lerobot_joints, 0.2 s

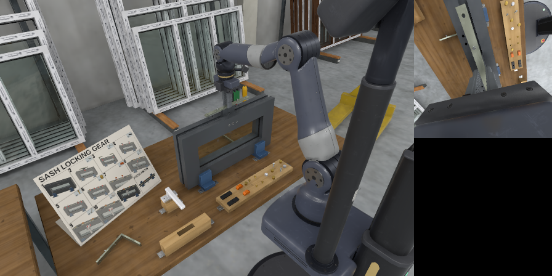R joints 2 31 67 -2 82 89, 551 -27 1078, -1 -4 -100, -100 1 1, 15. Torso joints 496. Base. Camera -236 648 1629, 67 -47 -57, -61 -79 -6
{"j1.pos": 2.3, "j2.pos": 31.4, "j3.pos": 66.5, "j4.pos": -2.1, "j5.pos": 82.4, "j6.pos": 88.7, "grip.pos": 14, "t1.pos": 495.8, "forward.pos": 0.0, "left.pos": 0.0, "turn_left.pos": 0.0}

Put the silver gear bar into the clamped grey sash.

{"j1.pos": 2.2, "j2.pos": 31.3, "j3.pos": 66.6, "j4.pos": -1.8, "j5.pos": 82.4, "j6.pos": 88.7, "grip.pos": 0, "t1.pos": 495.7, "forward.pos": 0.0, "left.pos": 0.0, "turn_left.pos": 0.0}
